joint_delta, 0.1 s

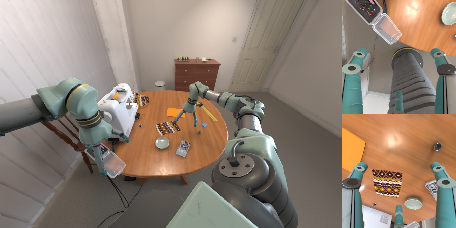R joints 48 79 -48 80 -121 95 20, 447 -587 98, 18 9 -98, -64 77 -5, 142, tips 0 -82 147, 71 41 147, -71 41 147. L joints 105 1 -93 88 -109 106 -37, 444 -87 233, 0 0 -100, 0 -100 0, 142, tips 0 82 147, 71 -41 147, -71 -41 147. Torso joints 312. Camera 86 -67 611, 56 -58 -60, -72 -70 0

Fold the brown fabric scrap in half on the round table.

R589429447449433555386500 L499500500501499499501500 T502
